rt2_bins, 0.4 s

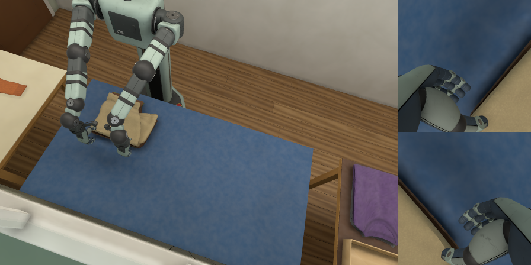R 585 -26 77, -63 1 -78, 78 5 -63, 42, tips 13 12 105, 18 67 105, 3 66 105, -11 67 102. L 584 158 77, -63 0 -78, -77 6 63, 43, tips 13 -12 104, 18 -67 105, 4 -67 105, -11 -67 103. Base. Camera 913 546 1175, -42 -6 -91, -30 95 7

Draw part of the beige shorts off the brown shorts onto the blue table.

0 128 125 160 128 124 128 122 128 128 128 128 128 128 128 128 128 128 128 128 128 130 160 129 126 128 121 128 128 128 128 128 128 128 128 128 128 128 128 128 128 128
